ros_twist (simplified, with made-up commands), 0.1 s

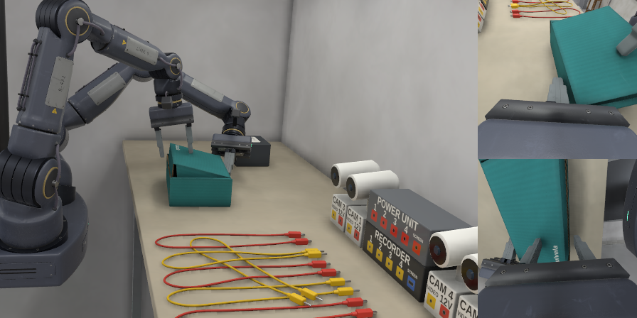R 405 45 103, 16 -1 -99, -98 7 -17, 65. L 548 52 43, -25 -79 -56, -95 30 0, 0. Base. Camera 234 -1405 466, 22 94 -25, 97 -21 7

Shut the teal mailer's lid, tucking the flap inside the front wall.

right_twist: {linear: {x: -0.002, y: 0.000, z: -0.027}, angular: {x: 0.01, y: 0.44, z: 0.00}}
right_gripper: {position: 0.064}
left_twist: {linear: {x: 0.000, y: 0.000, z: 0.000}, angular: {x: 0.00, y: 0.00, z: 0.00}}
left_gripper: {position: 0.000}
cmd_vel: {linear: {x: 0.000, y: 0.000}, angular: {z: 0.00}}
